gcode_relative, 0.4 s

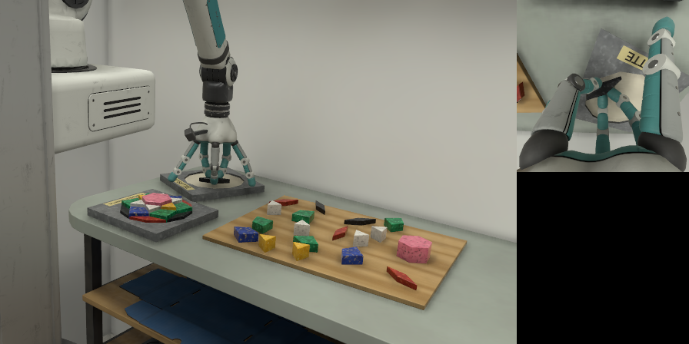R 662 54 46, 0 0 -100, 89 45 0, 15, tips 0 -16 147, 98 -32 141, 9 12 146, -10 13 147, -89 -29 145. Base. Camera -445 -509 416, 89 36 -27, 39 -92 7

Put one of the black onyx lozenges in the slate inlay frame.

G91 G1 X1.1 Y0.8 Z-5.0 A-0.1 B0.1 C-0.5 S0.1
